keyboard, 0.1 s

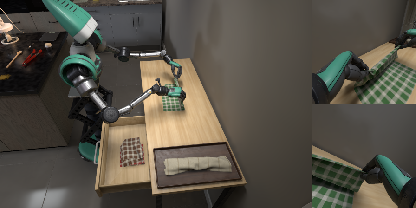R 183 887 967, 54 83 14, 84 -54 -1, 0, tips 14 43 124, 17 54 126, 4 52 126, -13 47 121, -28 49 109. L 167 893 1207, 6 78 -63, -92 29 27, 0, tips 15 -38 124, 23 -50 126, 3 -48 125, -13 -47 122, -28 -49 110. Base. Camera 1863, 0 70 71, 100 0 0

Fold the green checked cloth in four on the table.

R> a6 f3 s1 l1 L> a6 f3 i1 e2 l1
